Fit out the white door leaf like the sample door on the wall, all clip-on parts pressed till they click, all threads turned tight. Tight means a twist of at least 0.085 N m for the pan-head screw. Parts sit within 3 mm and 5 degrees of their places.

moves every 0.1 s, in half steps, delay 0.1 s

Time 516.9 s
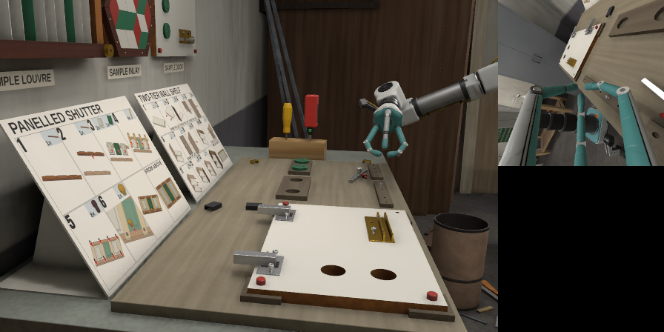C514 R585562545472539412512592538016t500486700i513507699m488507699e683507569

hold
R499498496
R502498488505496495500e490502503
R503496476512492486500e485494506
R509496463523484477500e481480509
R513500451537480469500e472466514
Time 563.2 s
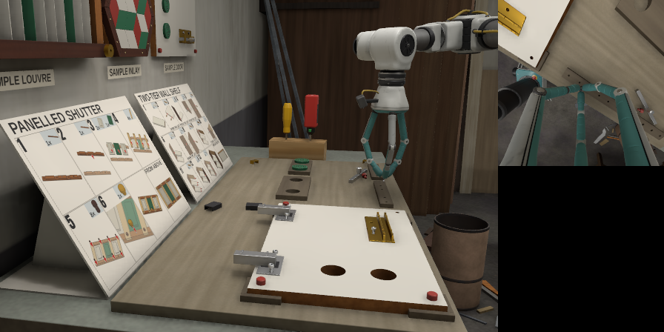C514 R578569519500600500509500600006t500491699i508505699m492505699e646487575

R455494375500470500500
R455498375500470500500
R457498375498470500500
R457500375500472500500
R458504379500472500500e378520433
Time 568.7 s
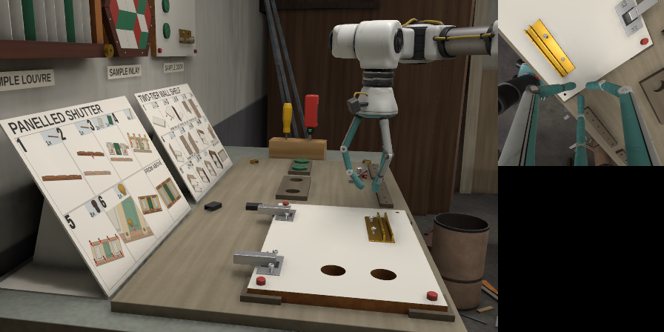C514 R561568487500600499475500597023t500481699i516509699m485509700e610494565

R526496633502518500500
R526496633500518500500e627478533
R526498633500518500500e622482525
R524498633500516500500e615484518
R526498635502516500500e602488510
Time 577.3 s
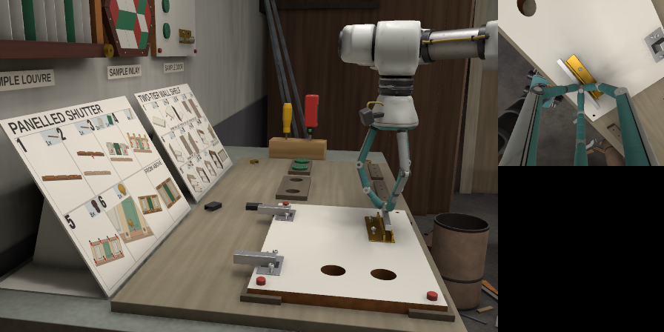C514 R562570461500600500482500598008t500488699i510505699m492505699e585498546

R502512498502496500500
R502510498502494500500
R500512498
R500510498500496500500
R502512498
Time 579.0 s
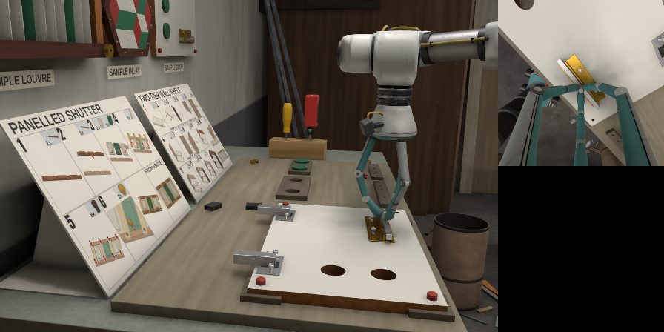C514 R562573461500600500479500598008t500488699i509505699m492504699e585499546

R510472546500540500500
R510480560500548500500
R511486564500550500500
R513492566500550500500
R513496566502550500500
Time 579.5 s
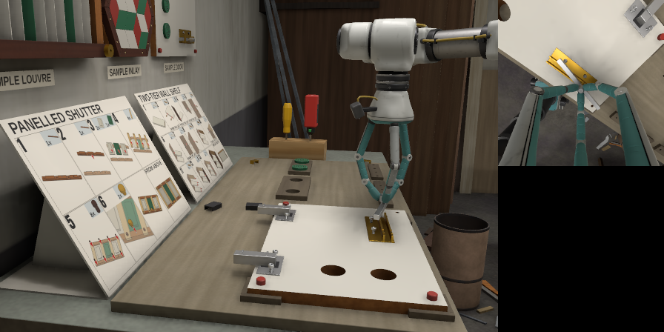C514 R564568470500600500507500600008t500488699i509505699m492504699e593497554

R513496566502552500500
R513498564500552500500
R511496564500552500500
R511496566500550500500
R513496566502550500500
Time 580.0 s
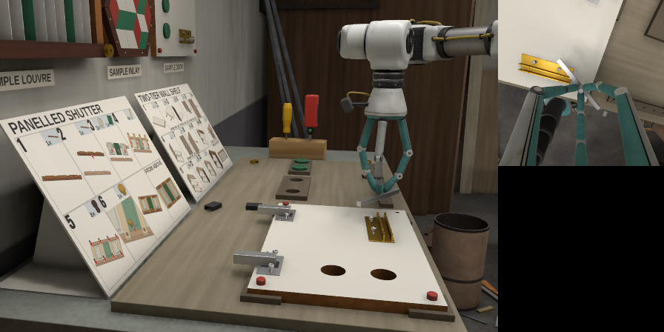C514 R566568485500600500544500590008t500488699i509505699m492504699e607494563

R513498566502550500500
R513498564500552500500
R513496564500552500500
R511496566500552500500
R511496566502550500500
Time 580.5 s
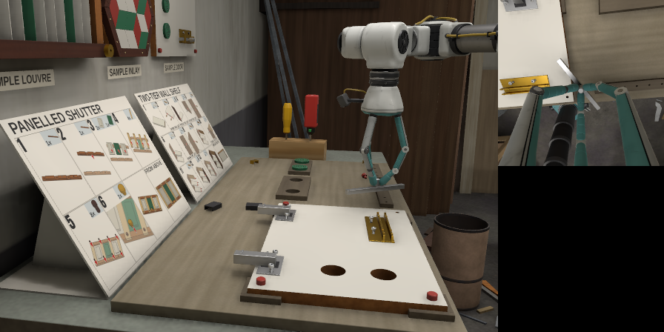C514 R568568499500600500574500567008t500488699i509505699m492504699e622491570

R511498566502550500500e568492519
R513498564500550500500e569492515
R513496564500550500500e571494516
R513496566500552500500
R513496566500552500500
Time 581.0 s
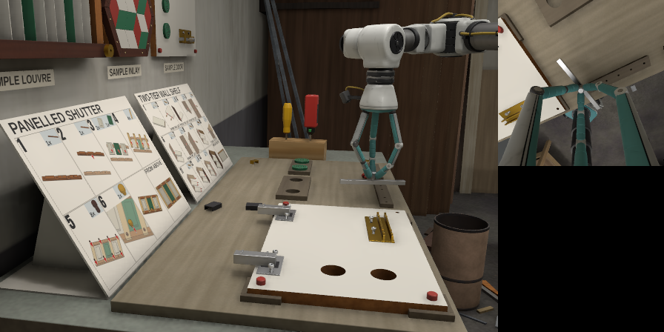C514 R570568514500600500594500535008t500488699i509505699m492504699e636489574

R513496566502552500500
R513496566502550500500
R511496566502550500500
R511496566500550500500e552496503
R511498564500550500500
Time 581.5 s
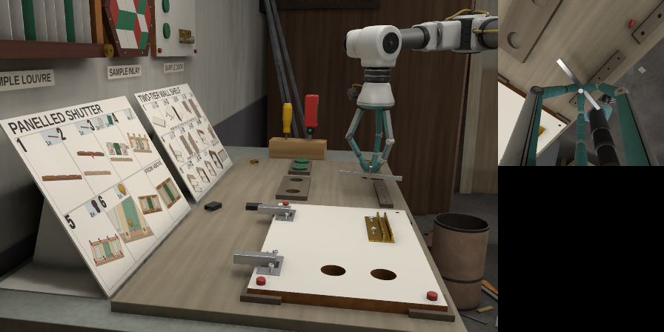C514 R572568529500600500600500497008t500488699i509505699m492504699e648486575

R513496564500552500500
R513498564502552500500t500512495m517492493
R513496566502552500500
R513496566502550500500
R511496566500550500500
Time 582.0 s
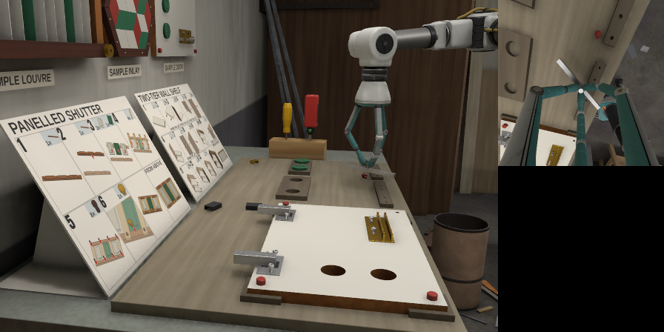C514 R574568543500600500591500459008t500489698i510505699m492505699e657485575

R511498564500550500500e531500498
R511500564500550500500e529504498
R511502564502552502500
R511508564502552500500
R512516562502552500500
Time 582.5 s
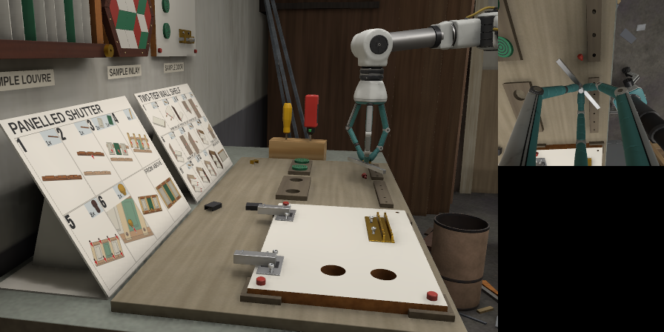C514 R577569558500600500570500428008t500489698i510505699m492505699e664485575

R511528556500550500500
R508538545500550500500
R506542531500544500500e498510502
R504538517502536500500
R501524506502524500500
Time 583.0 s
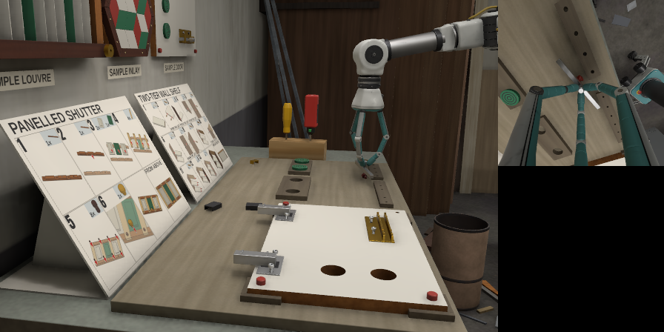C514 R578575570500600500539500408008t500489698i510505699m492505699e666484574

R502510500
hold
R501498496
hold
hold
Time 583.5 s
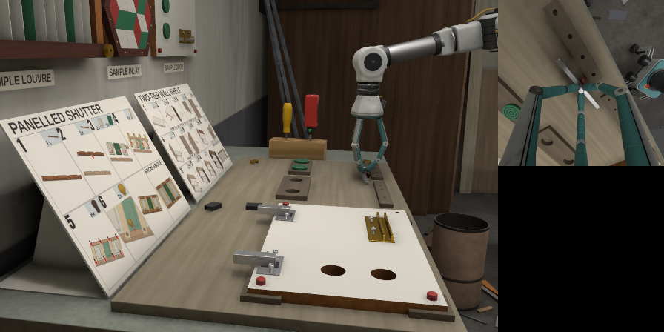C514 R579579571500600500529500404008t500489698i509505699m492505699e666485574

R500488498
R502478498
R503466496
R501460490
R496454469
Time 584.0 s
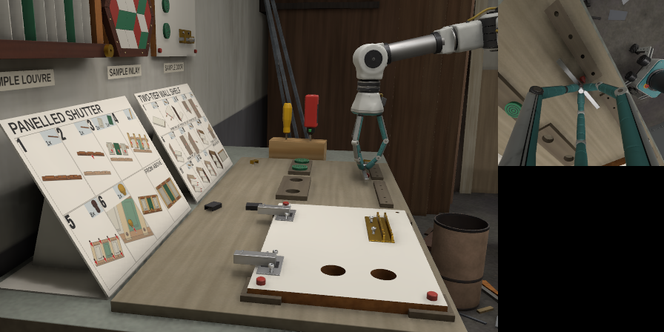C514 R579576571500600500529500404008t500489698i509505699m492505699e666484574

R492452442500502500500
R488460410e479506503
R485474385500502500500t500511497i482489492m517491493
R481486370498502500500
R480492366
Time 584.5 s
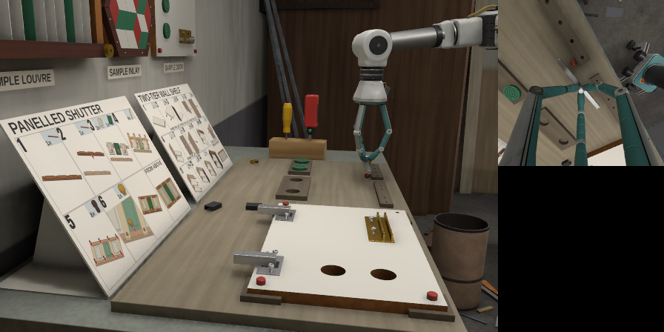C514 R577568558500600501528501404008t500489698i509505699m492505699e664484575

R480496364498504500500e431516505
R482498364
R482498364
R482496366500502500500
R482496366
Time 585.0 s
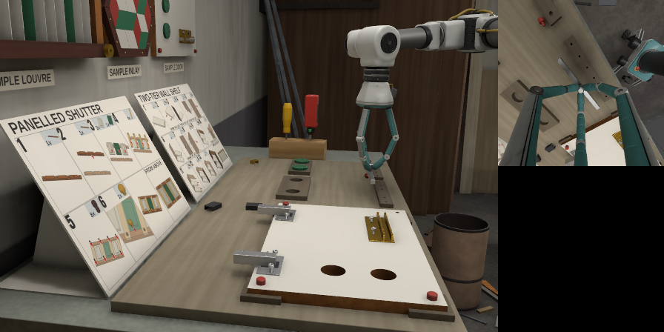C514 R572568529500600500526500403008t500488699i509505699m492504699e648486575

R482496364498504500500
R484498365
R484498365
R482498366500502500500
R482496366500504500500
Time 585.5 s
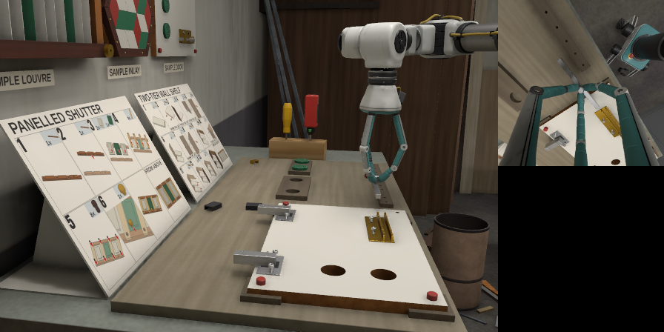C514 R568568500500600500524500403008t500488699i509505699m492504699e622491570

R482496366
R484496369e383518425
R487500377500502502500
R488502393500502502500
R493506418
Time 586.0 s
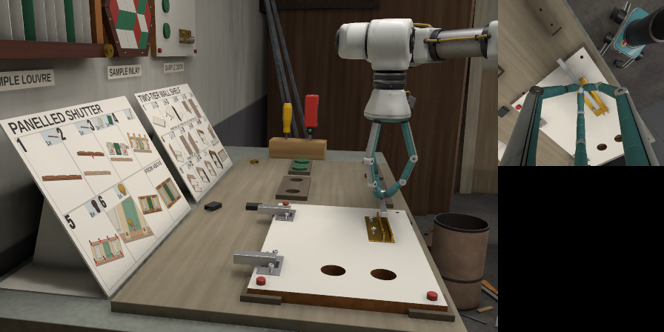C514 R564568472500600500522500402008t500488699i509505699m492504699e594497555

R496508443
R500506470
R500502486
hold
R502498498
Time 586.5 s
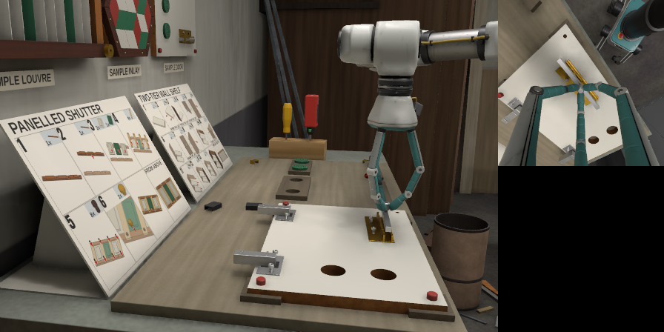C514 R562570461500600500521500402008t500488699i509505699m492504699e584499546

hold
Ri483488492m518492493
R504502499
R504506499
R504510499
R502510498
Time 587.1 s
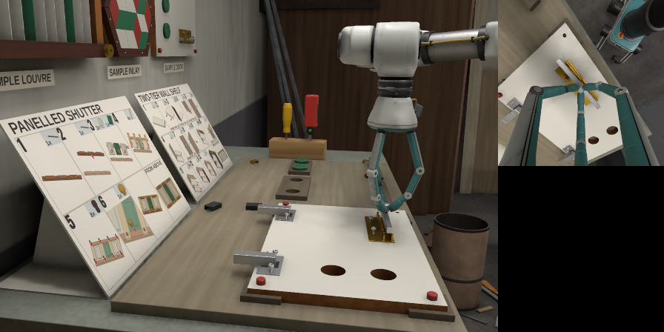C514 R562570460500600500521500402008t500488699i510505699m492504699e584499546

R502512498
R503512496500498500500
R503512496
R503510496
R502510498
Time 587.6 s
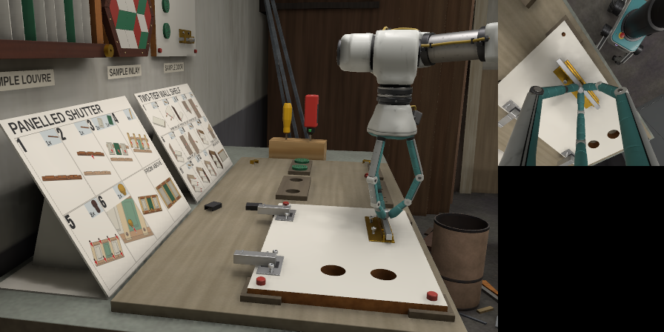C514 R562574460500600500522500402008t500488699i510505699m492504699e584500546

R504508499
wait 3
R502500498t500506498i491495496m508496497
Rt500501500i500500501m500500501
Rt500499500i501500500m499501500
Rt500498500i501501500m499501500
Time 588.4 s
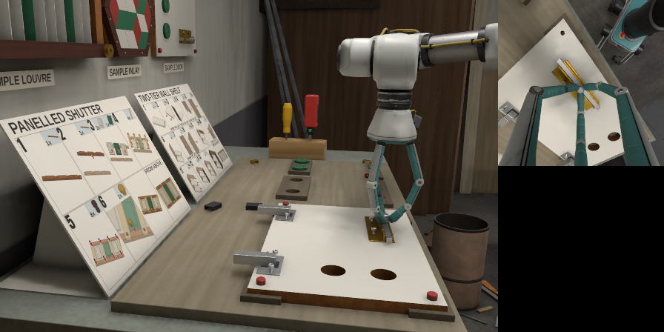C514 R562576460500600500522500402011t500487699i511506700m491505700e584501546

Rt500498499i502501499m499501499
Rt500497500m498501500
Rt500496500i504502500m494503500
Rt500497501i503502501m495503500
hold
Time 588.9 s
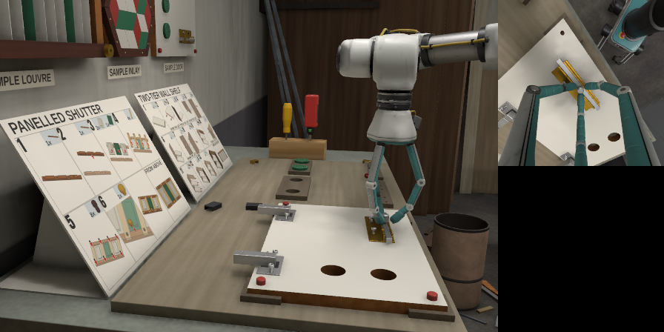C514 R562576460500600500522500402020t500482699i514507699m486507700e584501546

hold
R502492498i501501500
R502484498
R504474503
R505464509500502500500
R508462529500506500500
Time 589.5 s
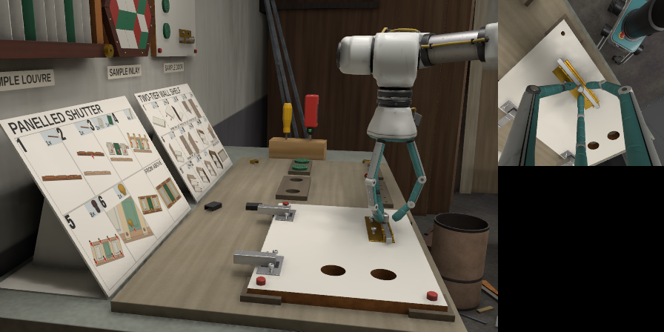C514 R562574460500600500522500402024t500481699i516509700m484509700e584501546

R512466560500510500500
R517476595500514500500
R524486618500516500500
R527494631500518500500
R526496635502518500500
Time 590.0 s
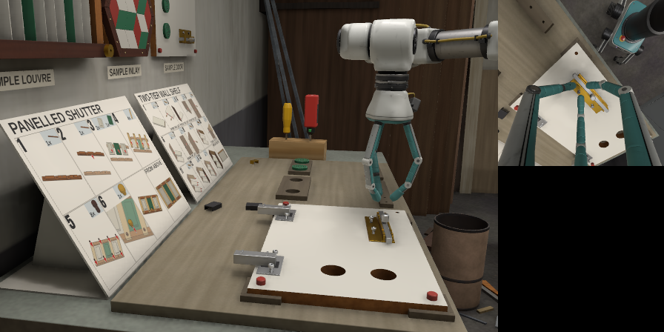C514 R564568474500600499515499401024t500481699i516509700m484509700e597497557

R526496635502518500500
R526496635502518500500
R526498635500518500500e641470546
R526498635500520500500e641472535
R524498634500520500500e630476524
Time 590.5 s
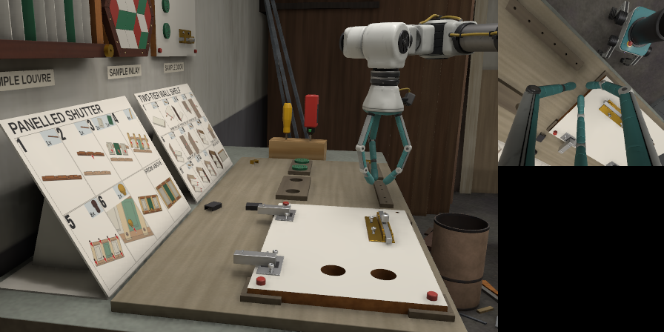C514 R569568504500600500502500400024t500481699i516509700m484509700e627490572

R526496635502520500500e619478514
R526498635502518500500e610480507
R526498635502518500500e601480502
R526498635502518500500e591484498
R526496635500518500500e577486494
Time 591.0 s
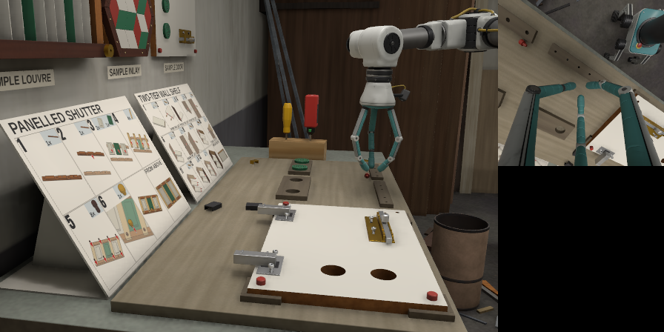C514 R574568534500600500487500401024t500481699i516509700m484509700e653485575

R524500634500518500500e567494495
R526506635500518500500
R523520624502518500500
R520536604502516500500
R514548573502514500500
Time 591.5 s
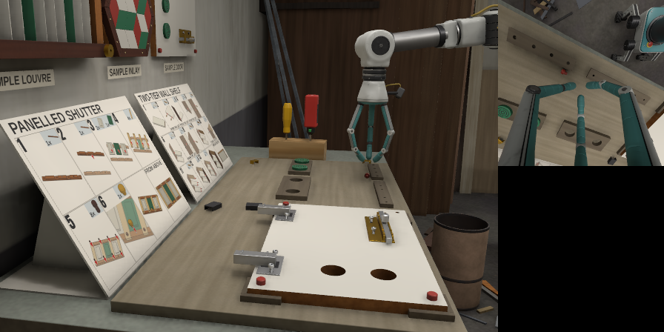C514 R579570563500600499474499403024t500481699i516509700m484509700e667483574

R508550542502510500500e496514501
R504538519e496510501
R501520504e496510501
R500506498502502500500
hold
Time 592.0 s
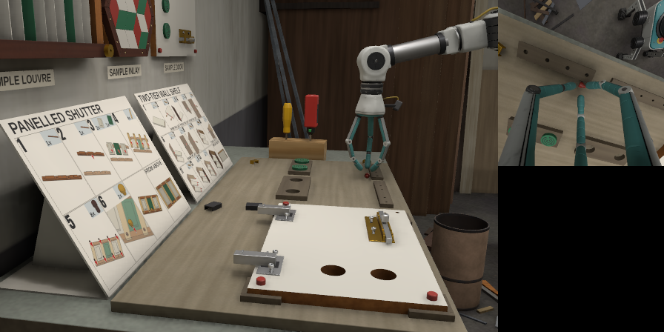C514 R581579573500600500467500406024t500481699i516509700m484509700e669484574

hold
hold
Rt500505500i495498500m505498500
hold
Rt500505500i495497500m504497500
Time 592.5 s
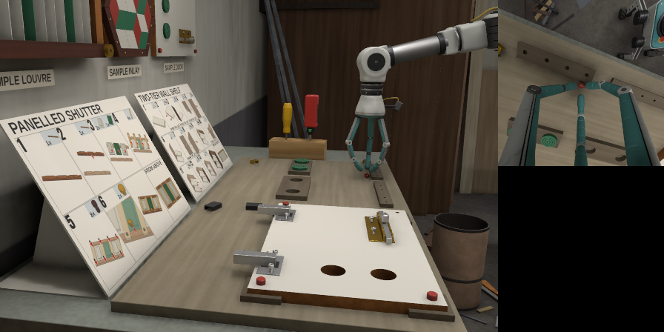C514 R581579573500600500467500406018t500484699i514508700m487508700e668484574

Rt500505500i495497500m504497500
Rt500505500i496497500m504497500
Rt500505500i495497500m505498500
Rt500505500i495497500m505498500
Rt500505500i495497500m505498500
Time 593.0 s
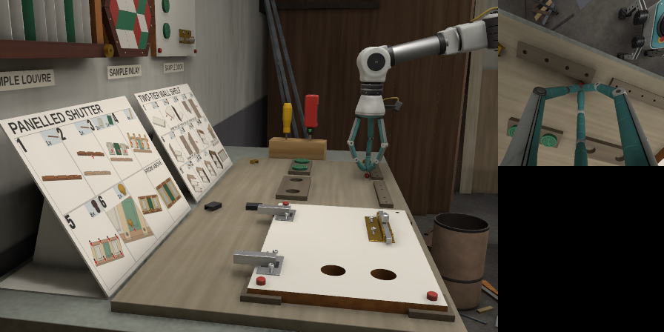C514 R581579573500600500467500406002t500492699i506504700m494504700e668484574

Rt500501499i498499499m501499499
Rt500505498i493496497m507496497
R502500498500498500500t500506498i492496497
R502504498m507496498
R504508499500496500500
R504512499500496500500
R504512499500496500500
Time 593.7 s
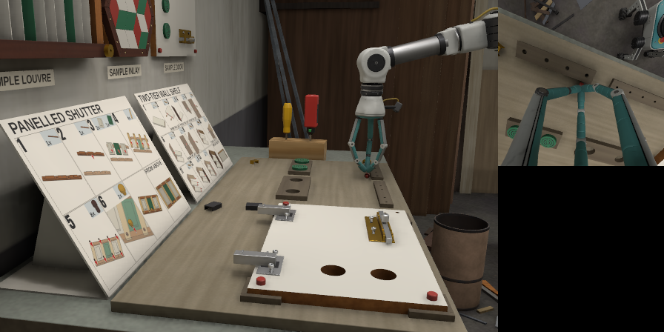C514 R581580573500600500468500405000t500495699i505503700m495503700e668484574

R502512498
R500498498500500500500
R500496498500500500500t500507497i489494495m510494495
hold
R500498498
